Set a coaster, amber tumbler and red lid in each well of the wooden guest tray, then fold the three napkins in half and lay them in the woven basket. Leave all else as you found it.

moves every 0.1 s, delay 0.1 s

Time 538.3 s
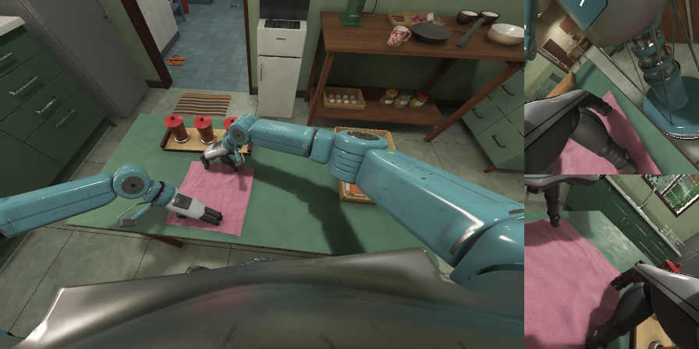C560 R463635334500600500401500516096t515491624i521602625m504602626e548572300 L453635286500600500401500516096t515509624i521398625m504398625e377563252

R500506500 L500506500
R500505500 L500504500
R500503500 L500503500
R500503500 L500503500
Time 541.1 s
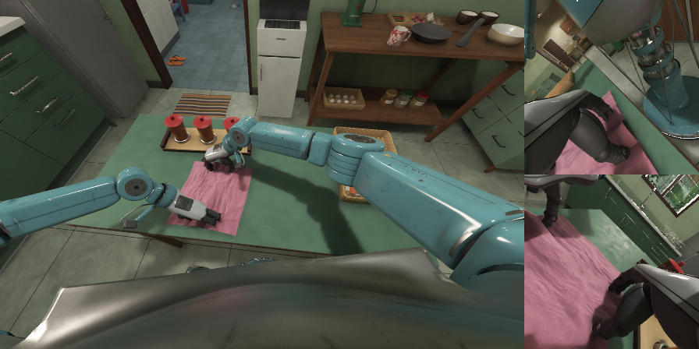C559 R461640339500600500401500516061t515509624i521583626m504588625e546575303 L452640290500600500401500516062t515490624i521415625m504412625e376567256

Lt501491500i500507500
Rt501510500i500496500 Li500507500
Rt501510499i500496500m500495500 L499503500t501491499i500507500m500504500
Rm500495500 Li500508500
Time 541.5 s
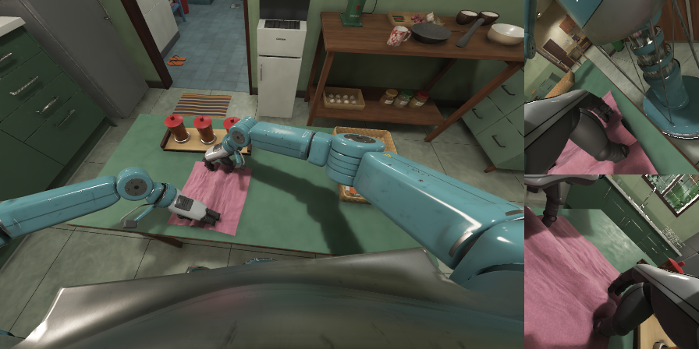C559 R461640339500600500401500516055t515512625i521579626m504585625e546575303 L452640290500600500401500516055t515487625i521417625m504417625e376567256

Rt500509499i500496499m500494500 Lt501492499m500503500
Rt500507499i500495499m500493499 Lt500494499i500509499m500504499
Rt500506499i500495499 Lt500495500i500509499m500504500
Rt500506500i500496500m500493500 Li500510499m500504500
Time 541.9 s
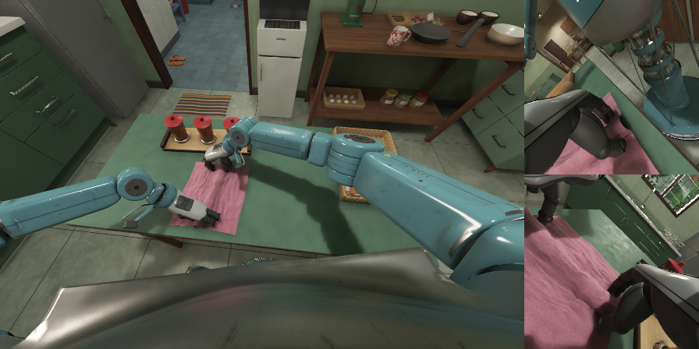C559 R461640339499600500401499516044t515520624i521575625m504582625e546575303 L452640290501600500401501516044t516478623i521419625m504420625e376567256

Rt500506500i500497500 Lt500497500i500509499m500503500
Ri500497500m500496500 Lt500496500i500509500m500503500
Rt500507499i500497500m500495500 L498502501i500508500m500503500
Rt500507499i500497500m500495500 Lt500495499m500503500
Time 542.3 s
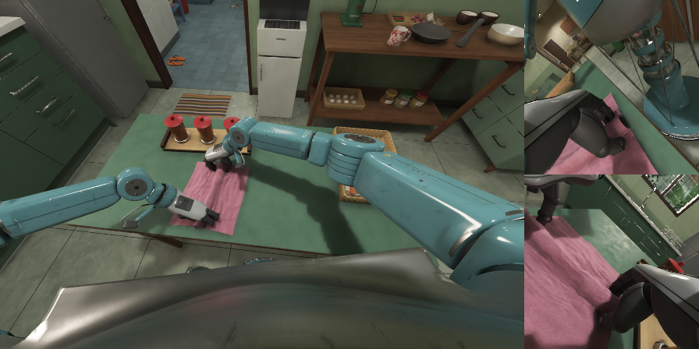C559 R461640339500600500401500516037t515522624i521571625m504577625e546575303 L452640290501600500401501516036t516475624i521425625m504425625e376567256

Rt500508499i500497500m500496500 Lt500496499i500508499m500504500
Rm500496500 Lt500498500
Rt500502500 Lt500501500i500506499
Rm500497500 Lt500502501i500504500
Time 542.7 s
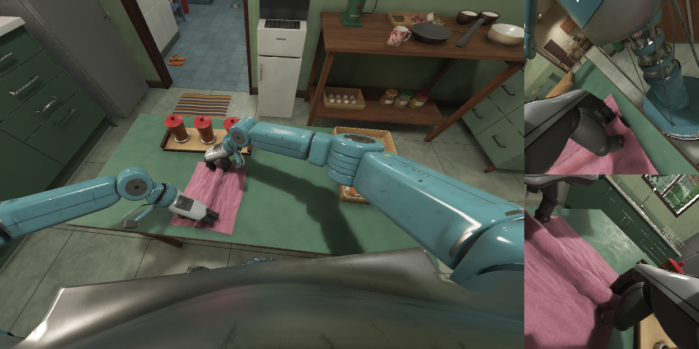C559 R461640339500600500401499516026t516529623i521567625m504573625e546575303 L452640290501600500401501516027t516471623i521429625m504429625e376567256

Rt500499500i500501500 Lt500503501
Rt500498500 Li500503500
hold
Rt500497500
Rt500498501i500501501
Rt500502500i500499500m500497500 Lt500498499i500505499m500501500
Rt501510498i500493499m500494499 Lt501489498i500510498m500504500
Rt502519494i499487496m500491498 Lt501481494i500516496m500507498
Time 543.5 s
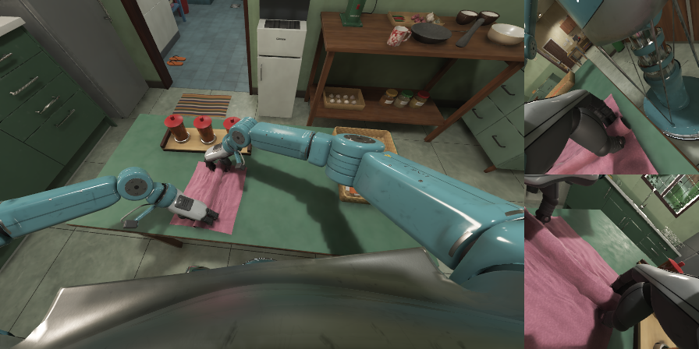C559 R461640339499600500401499516028t515528624i521568625m504572625e546575303 L452640290501600500401501516028t516472624i521430626m504430625e376567256

Rt502522493i499486496m500490498 Lt502478493i500518495m500508498
Rt501516494i499489497m500491498 Lt501483494i500514496m500508498
Rm500493499
R501502500t501509497i500492498m500494499 Lt501490496i499509497m500504499
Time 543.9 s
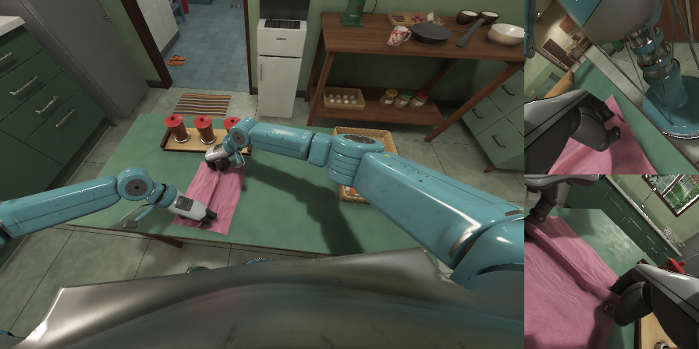C560 R463638334500600500401500516001t516544619i520558623m504563623e547573299 L453638286500600500401500516001t517457620i521443623m504439623e377565252

Rt501510497i500491497 L500501500t501489496i499510497m500504500
Rt501511496i500490497m500496499 Lt501488495i499511496m500504499
Rt501512495i500488496m500496499 Li499512496m500504499
Rt501512495m500496499 Lt501486495i499513496m500505499
Rt501513495m500496499
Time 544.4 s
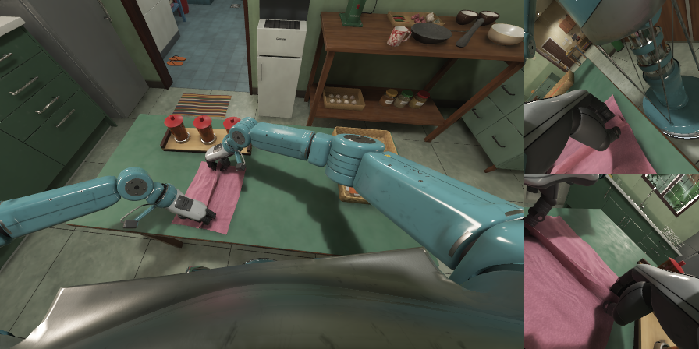C559 R461641339500600500401500516000t517544620i521558624m504558623e546575303 L451641290500600500401500516000t516457620i521443623m504441623e376567256

Ri499487496 Li500513495
R500501499i499487495 L500500501t502484493i500514494m501505498
R500499499t501514494i499486495m501496499 L500499501t502483493m501506498
R500497500t501515494 L500496500
R500495500 L500494500i499515494
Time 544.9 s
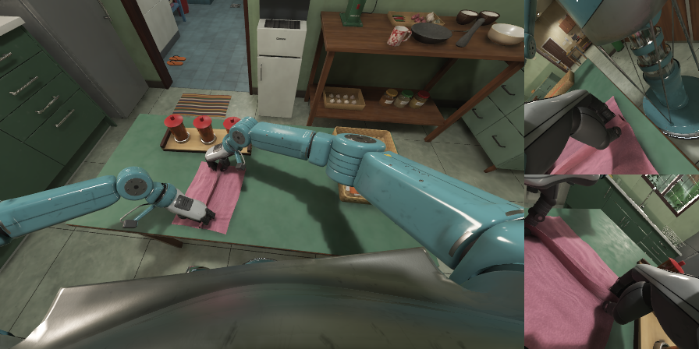C560 R463638334500600500401500516000t517544621i521558624m504556623e547573299 L453638286500600500401500516000t517457621i521443624m504443624e377564252

R500492500i500485494m500496498 L500493500
R500491500t501516493m500495498 L500492499
R500491501i499484494 L500490499t501483492
R500490500 L500489500i498516493m500506497
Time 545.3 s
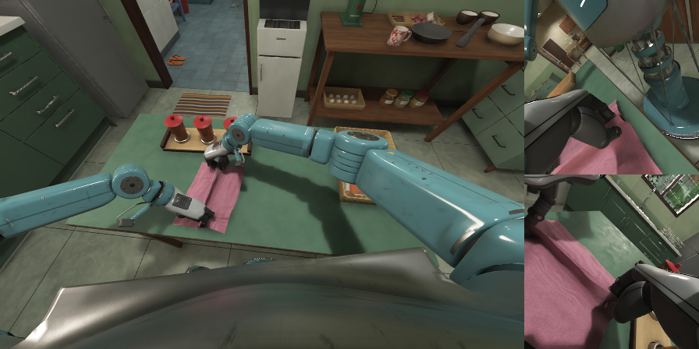C560 R463635334500600500401500516000t517545621i522558625m504556623e548572299 L452634286500600500401500516000t517457622i522443625m505443624e377563251

R500488500 L500488501
R500486500m500495498 L500487500
R500485501i499484493 L500486500
R500484500 L500484500
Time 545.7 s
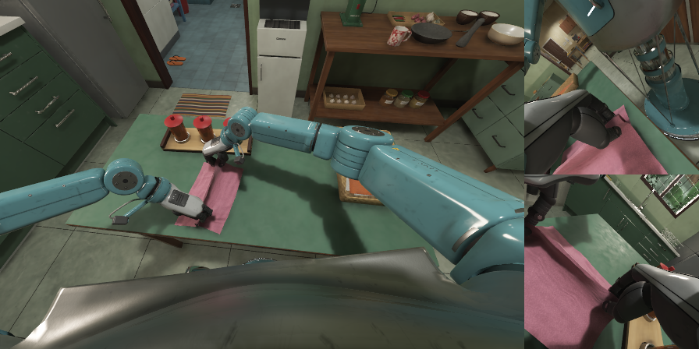C560 R463629334500600500401500516000t517544621i521558625m504556623e550570301 L452629286500600500401500516000t517457622i521443625m504444624e376561251

R500483500t501517492m500495498 L500483500
R500482500 L500482499
R500482500 L500482500
R500481501 L500481500
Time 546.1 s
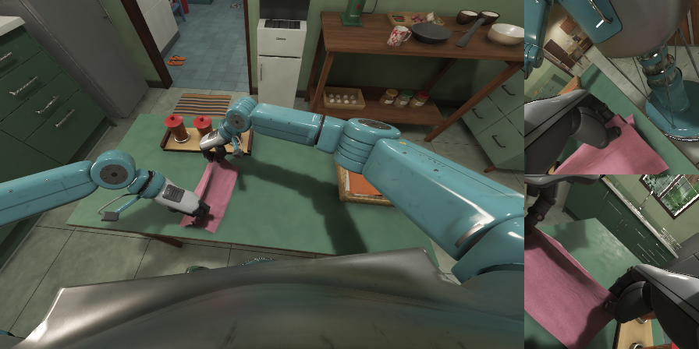C560 R463622334500600500401500516000t517544621i521558625m504555624e551567302 L452622286500600500401500516000t517457622i521443625m504444624e374558251

R500481500 L500481500
R500481500 L500482500
R500481500 L500482500
R500482500e502488505 L500482500
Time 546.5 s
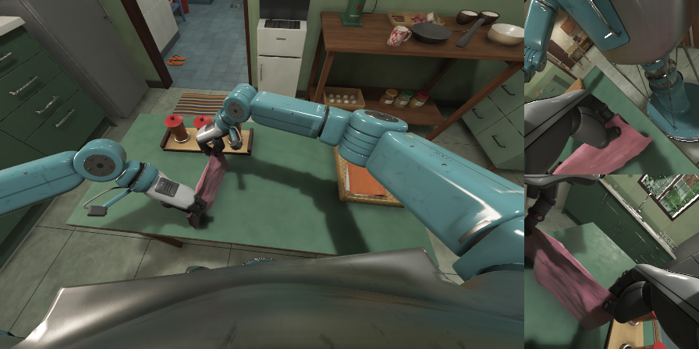C560 R463614334500600500401500516000t517544621i521558625m504555624e552563304 L452614286500600500401500516000t517457622i521443625m504444624e373555250

R500483500 L500483500
R500484500 L500484500
R500486500 L500485500
R500488500 L500488500
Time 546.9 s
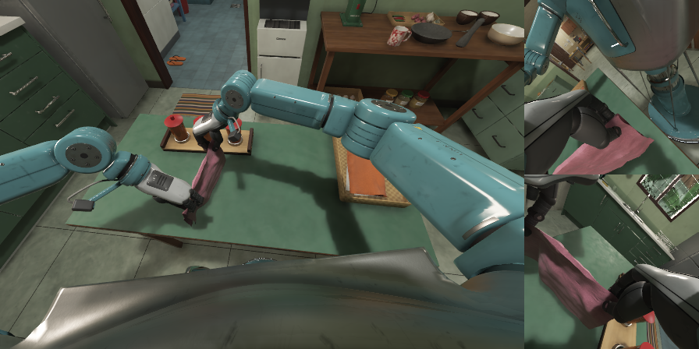C560 R463607334500600500401500516000t517544621i521558625m504555624e553559306 L452606286500600500401500516000t517456622i521443625m504444624e373553250

R500491500 L500491500
R500494501 L500494500
hold
hold
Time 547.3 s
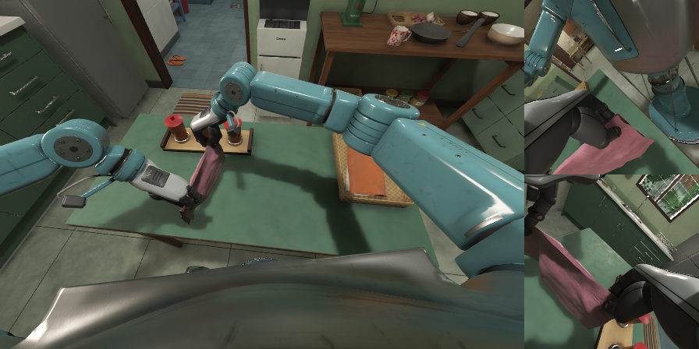C560 R463603334500600500401500516000t517544621i521558625m504555624e553557306 L452603286500600500401500516000t517457622i521443625m504444624e372551251

hold
hold
hold
B499495500
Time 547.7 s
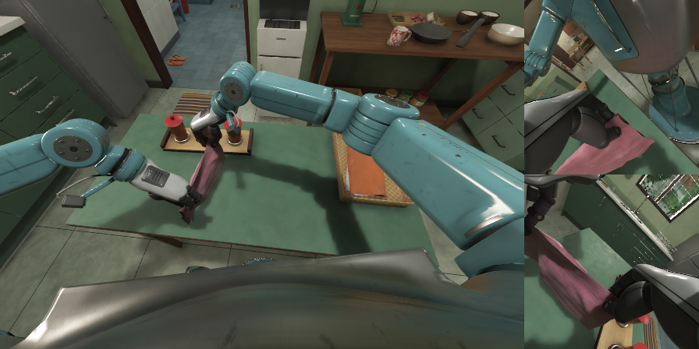C560 R463603334500600500401500516000t517544621i521558625m504555624e553557307 L452603286500600500401500516000t517457622i521443625m504444624e372551251

B497486500
B495474500
B492463500
B490454500
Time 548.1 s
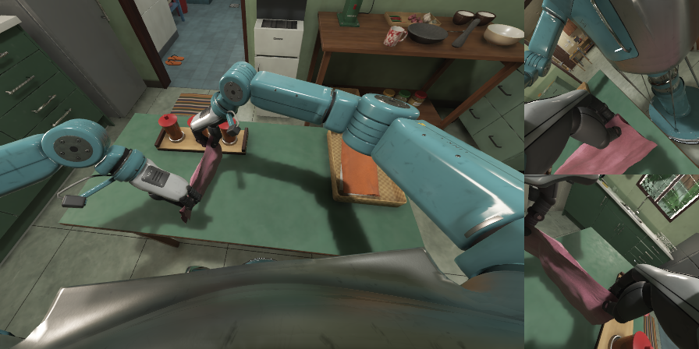C559 R464603337500600500401500516000t517544621i521558625m504555624e552557309 L453603288500600500401500516000t517457622i521443625m504444624e371551253

B489447500
B488442500
R501500500 B487439500
B487438500
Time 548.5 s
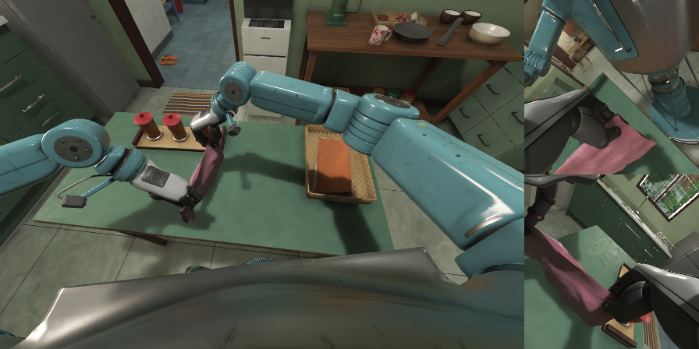C560 R465603338500600500401500516000t517544621i521558625m504555624e552557310 L454602289500600500401500516000t517457622i521443625m504444624e371551255

B488439501
B488442501
B489448500
B491456500
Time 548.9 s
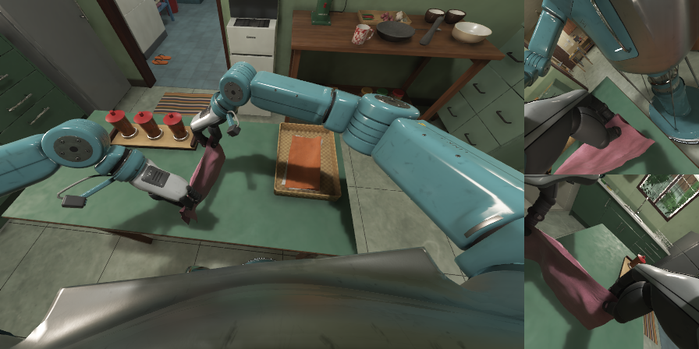C559 R468601338500600500401500515000t517544621i521558625m504555624e556555311 L458601290500600500401500515000t517456622i521443625m504444624e375549254

B493465500
B495476500
B497487500
hold
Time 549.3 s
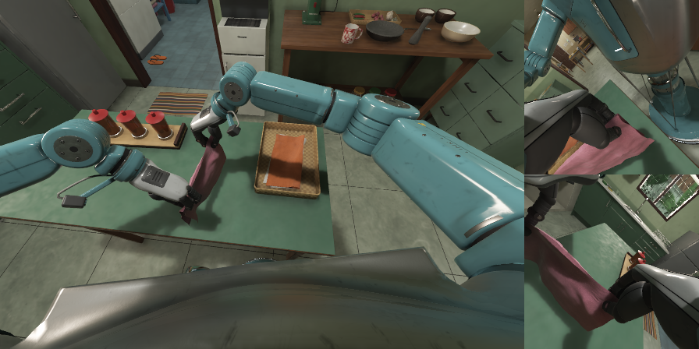C560 R461604337500600500401500516000t517544621i521558625m504555624e551558309 L451604289500600500401500516000t517457622i521443625m504444624e370552253

hold
hold
hold
hold
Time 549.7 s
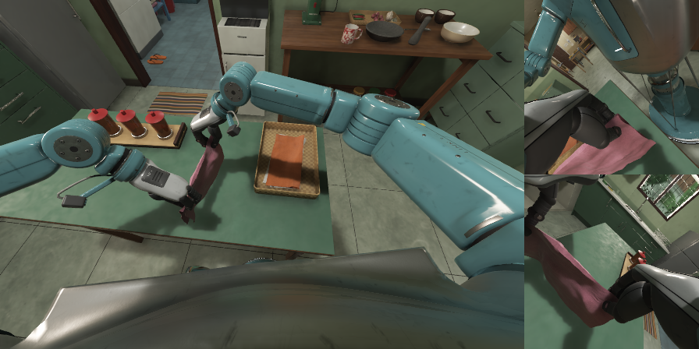C560 R461604337500600500401500516000t517544621i521558625m504555624e552558309 L451604289500600500401500516000t517457622i521443625m504444624e370552253

hold
hold
hold
hold
